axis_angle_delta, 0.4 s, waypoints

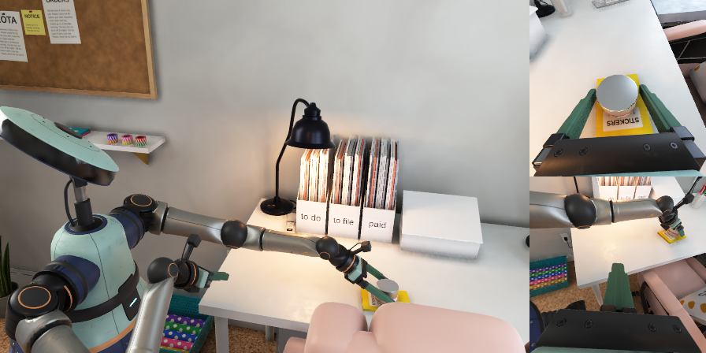R 369 79 167, 33 78 -53, 92 -38 1, 0. L 802 298 37, 82 8 -57, 9 -100 -1, 80. Camera 726 -875 892, -23 89 -40, 97 25 0

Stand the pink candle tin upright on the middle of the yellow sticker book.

right position: 0.0 0.0 0.0
left position: -5.0 -0.6 4.7; rotation: 0.63 0.19 -0.75 0.3
